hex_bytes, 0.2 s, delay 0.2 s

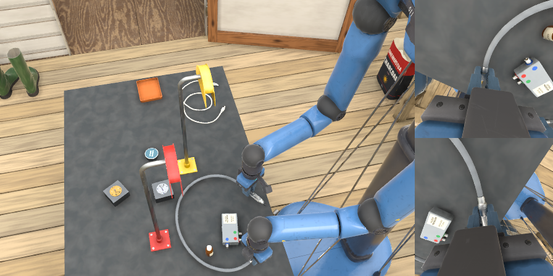R 138 1309 738, 0 100 0, 71 0 70, 17. L 140 1309 483, 0 100 0, -59 0 81, 14. Base. Camera 1363, -1 80 60, 100 1 0

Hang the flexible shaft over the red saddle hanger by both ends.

800800800800800800FFF800800800800800800FF3800800800
